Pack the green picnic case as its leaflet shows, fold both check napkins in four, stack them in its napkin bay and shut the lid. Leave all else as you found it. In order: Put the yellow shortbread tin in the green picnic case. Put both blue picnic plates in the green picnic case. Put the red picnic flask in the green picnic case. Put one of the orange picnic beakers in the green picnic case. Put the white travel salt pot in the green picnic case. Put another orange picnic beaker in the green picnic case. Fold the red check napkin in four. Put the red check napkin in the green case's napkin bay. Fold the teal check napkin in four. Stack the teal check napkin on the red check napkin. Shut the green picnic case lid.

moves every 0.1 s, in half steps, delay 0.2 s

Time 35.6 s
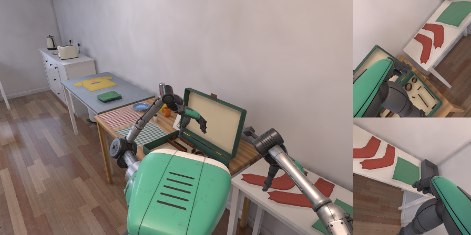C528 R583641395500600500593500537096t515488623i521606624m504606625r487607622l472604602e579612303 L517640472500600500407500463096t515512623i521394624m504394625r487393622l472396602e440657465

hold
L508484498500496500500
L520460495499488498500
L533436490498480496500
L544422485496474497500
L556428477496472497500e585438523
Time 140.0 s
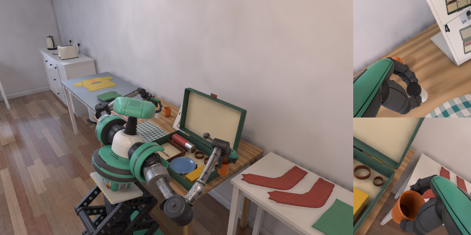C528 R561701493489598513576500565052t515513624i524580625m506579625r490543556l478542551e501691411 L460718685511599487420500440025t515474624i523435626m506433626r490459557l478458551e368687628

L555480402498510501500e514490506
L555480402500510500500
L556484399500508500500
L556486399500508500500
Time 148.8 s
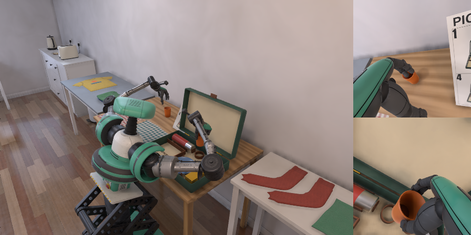C528 R536701561489599513576500564052t514513624i523580625m506579625r490543556l478542551e539676457 L475694683517598494468500405080t515501624i524405625m506406625r490460566l479461560e384677633

L507550597500480500500
L512558594502480499500
R500500500 L516552583503482501500
L515542568503486501500
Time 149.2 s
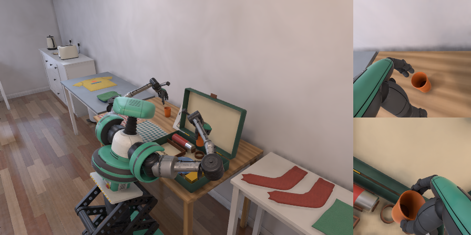C528 R536701561489599513576499564052t514513624i523580625m506579625r490543556l478542551e539676457 L474704704517598496482499402080t515501624i524405625m506406625r490460566l479461560e392677634

L509522538502492499500
L504506513
hold
hold
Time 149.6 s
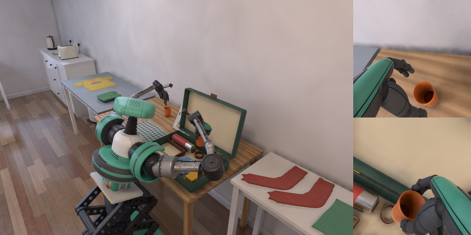C528 R537701561489599513576500564052t514513624i523580625m506579625r490543556l478542551e539676457 L476712716517599497490499401080t515501624i524405625m506406625r490460566l479461560e404679634

hold
hold
hold
R500500500 L502498499
hold
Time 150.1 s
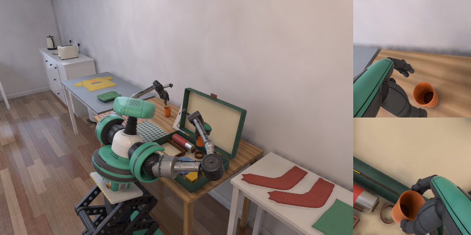C528 R536701561489599513576500564052t514513624i523580625m506579625r490543556l478542551e539676457 L476711716517598498490500401080t515501624i524405625m506406625r490460566l479461560e404679634

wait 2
R499498498 L499526503
L497552508
L499564507
L504558505e498516501
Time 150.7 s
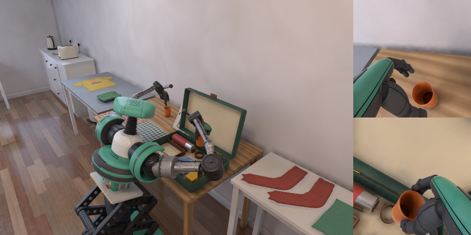C528 R536701561489599513576500564052t514513624i523580625m506579625r490543556l478542551e539676457 L476713716517598498490500401080t515501624i524405625m506406625r490460566l479461560e404680634

L509556500e503514501
L508550498
L505530497
L502510499
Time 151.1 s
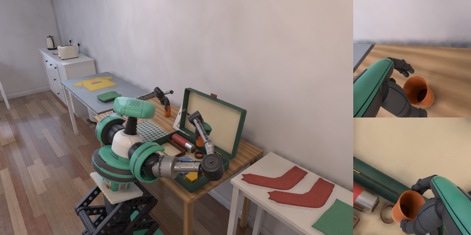C528 R537701561489599513576500564052t514513624i523580625m506579625r490543556l478542551e539676457 L477728718517599498490500401080t515501624i524405625m506406625r490460566l479461560e404684635

hold
Lt500497500i500504500m500503500
Lt500492500i500510500m500508500
Rt502520497 Lt500488500i500513500m500512500
Lt500488500i500512500m500512500
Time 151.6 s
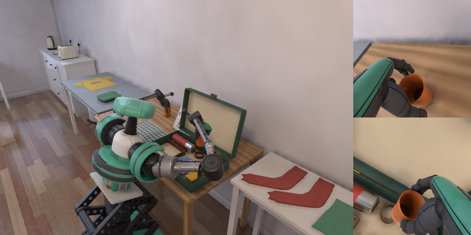C528 R536701561489599513576500564052t514513624i523580625m506579625r490543556l478542551e539676457 L478730717517599498490500401079t515500624i524406625m506406625r490460566l479461560e405686635

Lt500490500i500506500m500505500
Lt500497500i500504500m500505500
Lt500496500m500502499r500500499l500500499
Lt501489499i499506500m500506499r500500497l500500498
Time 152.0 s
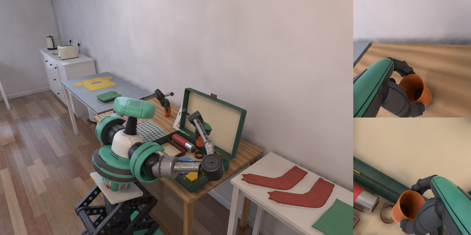C528 R536701561489599513576500564052t515513624i523580625m506579625r490543556l478542551e539676457 L478730717517599498490500401055t515489624i524420625m506418625r490460566l479461560e405686635

Lt501482498i499508499m500508498l501500497
Lr500500497
Lt501482498i499510499m500510498r500500497l501499497
Lr500500497
Lr500500497l500500498
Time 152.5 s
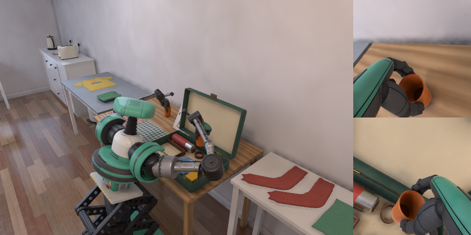C528 R537701561489599513576500564052t515513624i523580625m506579625r490543556l478542551e539676457 L478730718517599498490500401053t515488624i524421625m506419625r490460563l479461557e405686635

Lr500500497l500500498
hold
L499498498r500499497l500499498
L497498499
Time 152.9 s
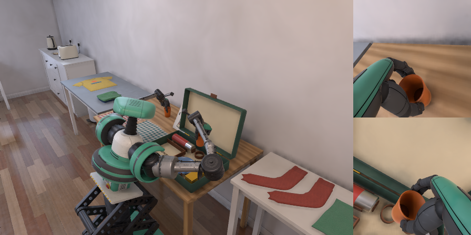C528 R537701561489599513576500564052t515513624i523580625m506579625r490543556l478542551e539676457 L478730717517599498490500401052t515488624i524421625m506420625r491460559l479461554e405686635

hold
Lr499499499l500499499
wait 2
R498516505 L499472498t502481498r500498499l500499499
R500534513 L500448496
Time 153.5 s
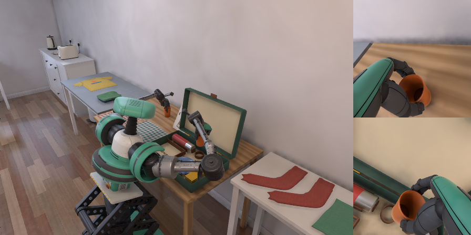C528 R537701561489599513576500564052t515513624i523580625m506579625r490543556l478542551e539676457 L477730717517599498490500401052t515488624i524421625m506420625r490458557l478459552e404686635

R498552519501502502500 L502442477502504499500
R499560521 L501452453500510500500
R497558517500502500500 L498464423500516500500
R498546510500502500500 L497476403500520500500
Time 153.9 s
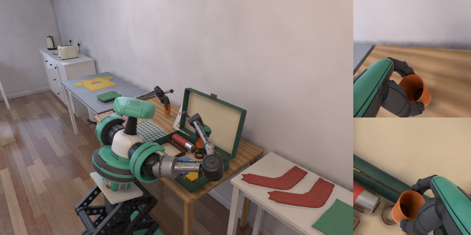C528 R537707563489598513577500564052t515513624i523580625m506579625r490543556l478542551e540678458 L478722716517598498489500401052t515488625i524421625m506420625r490457556l478458551e403683635

R499524503 L497486393498522501500e430496494
R500508500 L499490389498522501500e440494491
L504492389498522501500
L508492389498522501500
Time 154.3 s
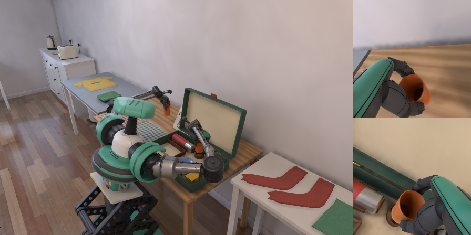C528 R536717566489598513578500563052t515513624i523580625m506579625r490543556l478542551e541682460 L478717698517598497476501403052t515488625i524421625m506420625r490457556l478458551e389682634

L515496390496522502500
L521496392498522501500
L526496394498522501500
L528494393498522501500
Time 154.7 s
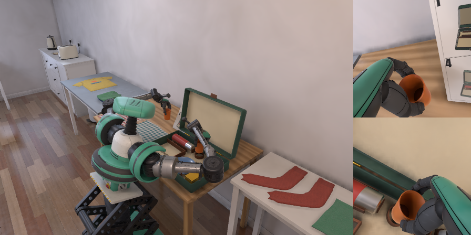C528 R536717566489598514578500563052t515513624i523580625m506579625r490543556l478542551e541681460 L480715675516599495462501408052t515488625i524421625m506420625r490457556l478458551e381682633

L532494393498522501500e512488503
L533496399498522501500
L531496414498520501500
L528496429498516501500
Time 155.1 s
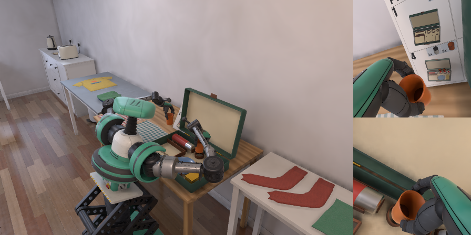C528 R536717566489598514578500563052t515513624i523580625m506579625r490543556l478542551e541682460 L486714653515599492448501415052t515488625i524421625m506420625r490457556l478458551e382682633

L516496459
L506498484
L499498498499502498500
hold
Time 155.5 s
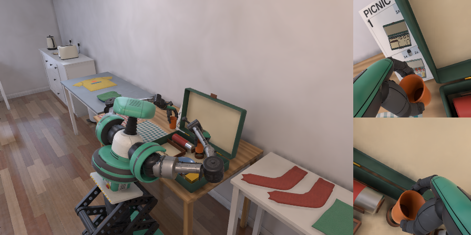C528 R536717566489598514578500563052t515513624i523580625m506579625r490543556l478542551e541682460 L492713638513599490439500421052t515488625i524421625m506420625r490457556l478458551e386680634

hold
R504514503498500501500
R505528506496500502500
R503532505
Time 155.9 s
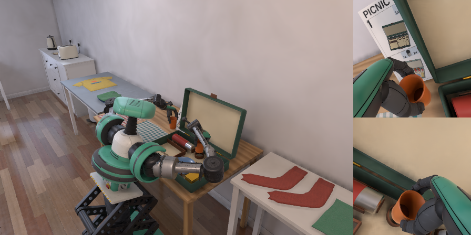C528 R536717566489598514578500563052t515513624i523580625m506579625r490543556l478542551e541682460 L492713638514598490438500421052t515488625i524421625m506420625r490457556l478458551e386681634

R501524502
R500520500
R499518498
L500500500
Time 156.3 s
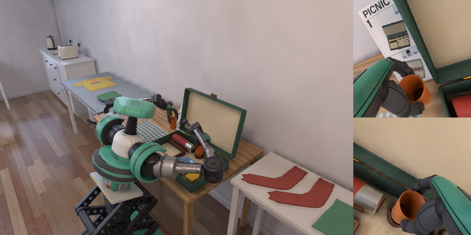C528 R537723567488599512578502563052t515513624i523580625m506579625r490543556l478542551e541684461 L492713638514598490438500421052t515488625i524421625m506420625r490457556l478458551e386681634

R500502500
hold
hold
hold
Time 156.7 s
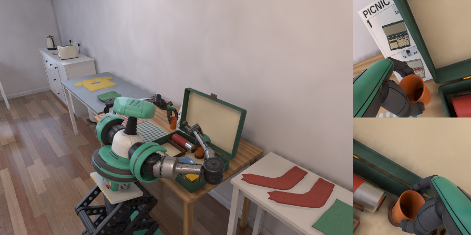C528 R537726567488599512578502563052t515513624i523580625m506579625r490543556l478542551e541685461 L492713638514598490438500421052t515488625i524421625m506420625r490457556l478458551e386681634

Re501514502
Re502534504
Re501550506
Re499554512
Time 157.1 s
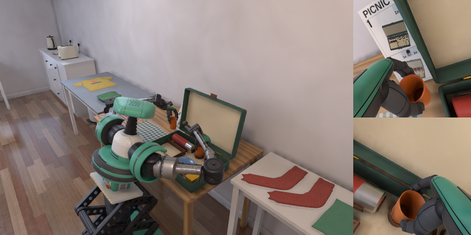C528 R537726567488599512578502563052t515513624i523580625m506579625r490543556l478542551e541686461 L492713638514598490438500421052t515488625i524421625m506420625r490457556l478458551e386681634

Re497554512
Re495556513
Re493558517 Lm500508499
Re490560520
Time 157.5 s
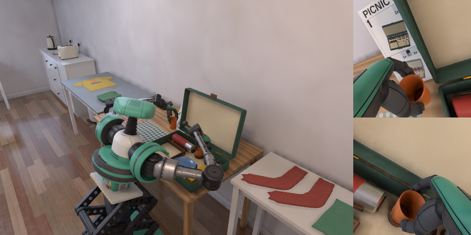C528 R537726567488599512578502563052t515513624i523580625m506579625r490543556l478542551e541696463 L492713638514598490438500421052t515488625i524421625m506420625r490457556l478458551e386681634

R500498500e487560524
Re484562526
Re480562528
hold
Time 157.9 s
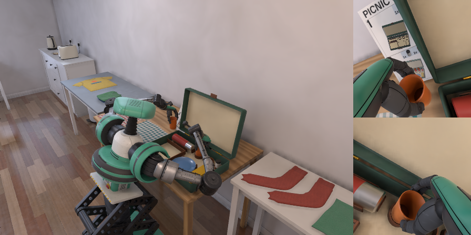C528 R537726567487598512578502563052t515513624i523580625m506579625r490543556l478542551e539709466 L492713638514598490438500421052t515488625i524421625m506420625r490457556l478458551e386681634

hold
Re498506505
hold
hold
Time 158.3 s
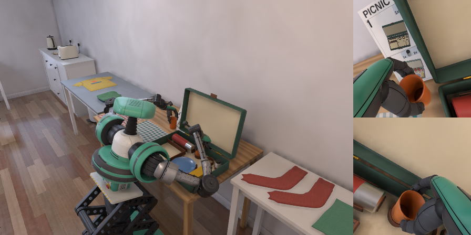C528 R537726567487598512578502563052t515513624i523580625m506579625r490543556l478542551e537717470 L492713638514598490438500421052t515488625i524421625m506420625r490457556l478458551e386681634

R500512500
R499522498t500515498i500493499m500493498 L498496496
R500506500t500505500i500498500m500498500 L495482476500504500500
R500484500t500499500i500501500m500501500 L494464452500508500500
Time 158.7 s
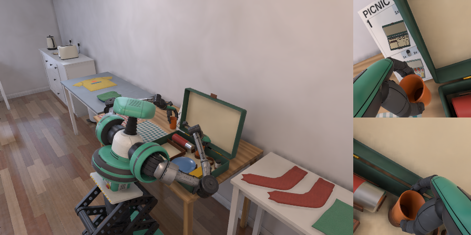C528 R537727567487598512578502563052t515513624i523580625m506579625r490543556l478542551e536718470 L492713638514598490438500421052t515488625i524421625m506420625r490457556l478458551e386681634

R500480500t500499500i500502500m500501500 L507454428501512502500
R500486500t500499500i500502500m500502500 L524452413501514502500e546470502
R502476499t500498500i500502500m500502500 L541456406500516500500e563466501
R502454499t500495500i500505500m500506500r500499501l500499501 L550462407500516500500e574466497
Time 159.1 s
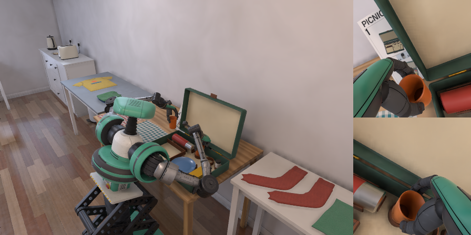C528 R537726567488599512578502563056t515511624i524582625m506581626r490543556l478542551e536718470 L493706627513599489434500425052t515488625i524421625m506420625r490457556l478458551e388679634

R499440498t501494500i500506500m500507500r500499502 L555470408498514501500
R500430496t501504500i500497500m500496500r500497510l501497509 L559470411498514501500
R510438466t500508500i500492500m500495500 L562476412500516500500
R524446435t500511500i500490500r500499507 L563478411500516500500e586474476
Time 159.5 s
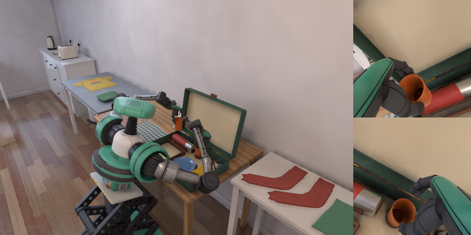C528 R537716567488598512578502563067t515506624i524587626m506587626r490542557l478541552e538715474 L504699607511599487426500433052t515488625i524421625m506420625r490457556l478458551e402672633

R534462410t500505500i500495500m500494500 L565484410500514500500e583474470
R538474399t500503500i500497500 L568488411499514498500e581478465
R538484395t500503499i500497499m500497499 L569496413499516498500
R540482394t501512498i499493499m500495498r500500498l500501498 L572496414499516498500
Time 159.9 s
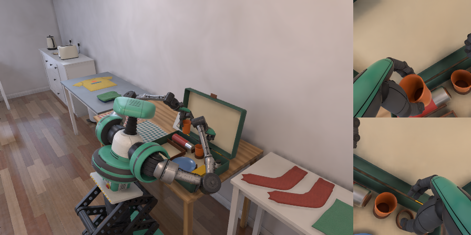C528 R542706553488598512578502563047t515516625i524577626m506578626r490540566l479539560e539710466 L518695589509599486419499441052t515488625i524421625m506420625r490457556l478458551e421667628

R540484394t500501500i500499500m500499500r500501500l500501500e456460381 L570504415499514498500
R537486397i500502501m500501501r500500501e447454390 L571514417499514498500
R530486412497500499500r500500501l500500501e452470419 L570526419501516497500
R525490432i500502500e468502458 L568540425501516497500
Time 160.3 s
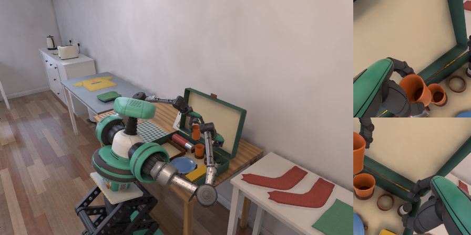C528 R551703531487598513578502563038t515521624i523573625m506575625r490541565l479540559e532705442 L533695571508599485413499450052t515488625i524421625m506420625r490457556l478458551e439665619

R516494461e486516485 L561562437499514498500
Re496510495 L551576449499514498500
L535576463499514498500
L520566477499512498500
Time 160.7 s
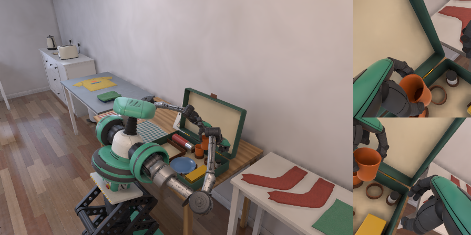C528 R556701518488598512578502563044t515518624i524576625m506576626r490540566l478540560e525703431 L547705556506599484408499460052t515488625i524421625m506420625r490457556l478458551e453668608

L509542491
L502516499
hold
hold
